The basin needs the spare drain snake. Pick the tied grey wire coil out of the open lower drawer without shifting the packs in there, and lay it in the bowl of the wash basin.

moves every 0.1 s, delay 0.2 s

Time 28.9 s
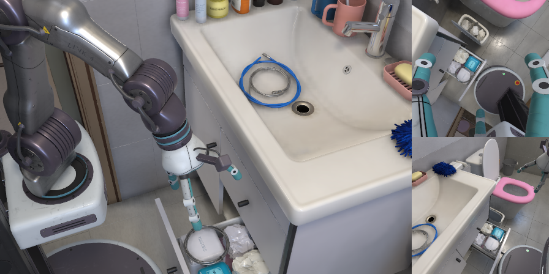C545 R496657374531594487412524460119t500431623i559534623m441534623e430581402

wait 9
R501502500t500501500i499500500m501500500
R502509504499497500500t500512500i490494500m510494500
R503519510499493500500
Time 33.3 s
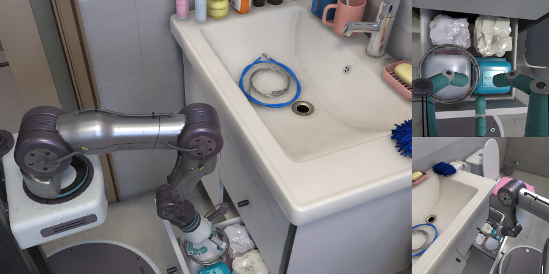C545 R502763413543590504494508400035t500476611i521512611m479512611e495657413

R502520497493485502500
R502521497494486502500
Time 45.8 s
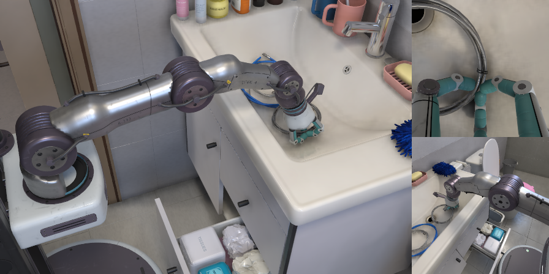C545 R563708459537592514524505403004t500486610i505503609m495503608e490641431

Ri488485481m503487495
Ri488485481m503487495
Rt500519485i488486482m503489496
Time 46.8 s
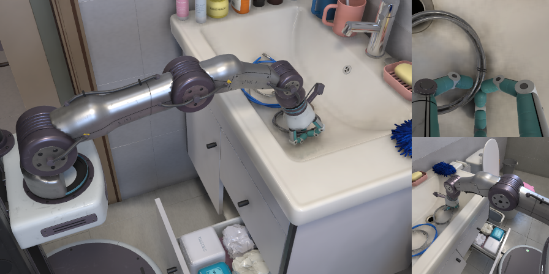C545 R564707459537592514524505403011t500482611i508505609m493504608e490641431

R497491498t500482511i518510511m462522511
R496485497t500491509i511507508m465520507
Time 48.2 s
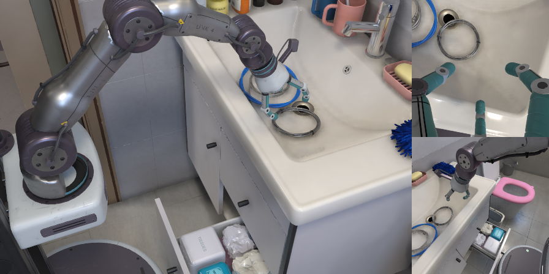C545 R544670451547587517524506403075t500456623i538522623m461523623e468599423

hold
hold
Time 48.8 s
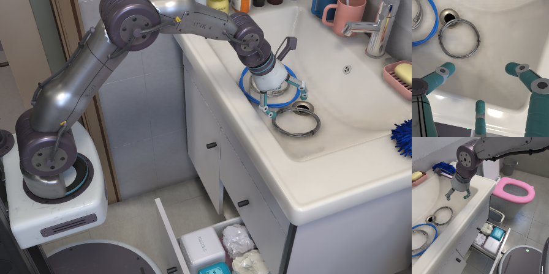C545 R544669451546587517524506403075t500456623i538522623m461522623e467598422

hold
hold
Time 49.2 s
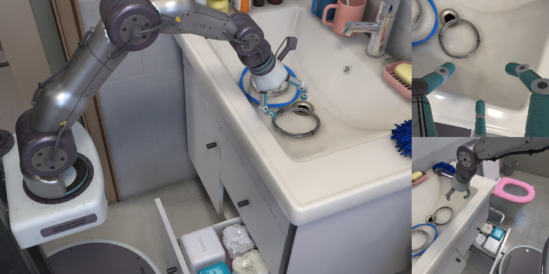C545 R544669451546587517524506403075t500456623i538522623m461522623e467598422

done
